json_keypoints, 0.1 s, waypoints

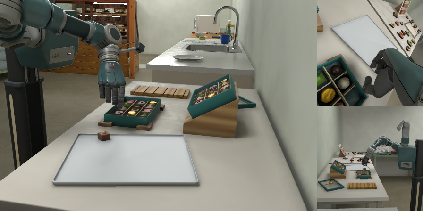R 486 -166 70, 0 1 -100, 67 -75 0, 13, tips 18 27 106, 18 66 108, 6 43 74, -10 40 66, -21 40 59. Base. Camera 992 -926 352, -42 86 -29, 90 44 3
{"arm": {"points": [485.5, -167.2, 190.0, 475.0, -154.0, 70.1, 496.9, -178.5, 70.0], "thumb": [17.9, 26.9, 106.5], "index": [17.5, 66.5, 108.1], "middle": [6.3, 43.2, 73.8], "ring": [-9.7, 40.0, 66.1], "little": [-21.3, 39.6, 59.2]}, "base": [0.0, 0.0, 0.000]}

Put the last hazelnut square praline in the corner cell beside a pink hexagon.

{"arm": {"points": [493.4, -224.6, 185.3, 486.0, -209.2, 65.4, 501.6, -238.1, 65.2], "thumb": [17.8, 26.2, 107.5], "index": [17.7, 66.2, 108.0], "middle": [6.3, 43.3, 73.6], "ring": [-9.8, 40.0, 65.7], "little": [-21.9, 39.7, 58.6]}}
